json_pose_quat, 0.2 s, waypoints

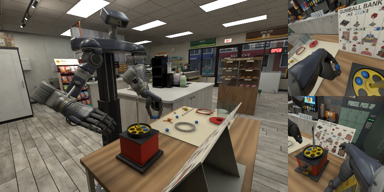R 455 -397 1091, 17 50 -85, 96 11 26, 96, tips 15 -33 110, 21 126 110, 4 127 112, -12 127 108, -30 122 87. L 513 -141 1070, 20 -19 -96, -70 -72 0, 8, tips 15 -30 124, 15 -63 126, 7 -45 65, -10 -42 57, -22 -41 52. Base. Camera 895 -628 1314, -66 72 -22, 74 67 -4
{"right": {"position": [0.455, -0.397, 1.091], "rotation": [0.097, -0.618, -0.737, -0.256], "gripper": 0.096, "thumb": [0.015, -0.033, 0.110], "index": [0.021, 0.126, 0.110], "middle": [0.004, 0.127, 0.112], "ring": [-0.012, 0.127, 0.108], "little": [-0.030, 0.122, 0.087]}, "left": {"position": [0.513, -0.141, 1.070], "rotation": [0.053, 0.917, -0.373, 0.130], "gripper": 0.008, "thumb": [0.015, -0.030, 0.124], "index": [0.015, -0.063, 0.126], "middle": [0.007, -0.045, 0.065], "ring": [-0.010, -0.042, 0.057], "little": [-0.022, -0.041, 0.052]}, "base": [0.000, 0.000, 0.000]}

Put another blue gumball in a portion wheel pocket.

{"right": {"position": [0.455, -0.396, 1.091], "thumb": [0.015, -0.033, 0.109]}, "left": {"position": [0.495, -0.187, 1.083], "rotation": [0.050, 0.931, -0.334, 0.137], "gripper": 0.000, "thumb": [0.016, -0.039, 0.122], "index": [0.016, -0.054, 0.124], "little": [-0.021, -0.041, 0.052]}}
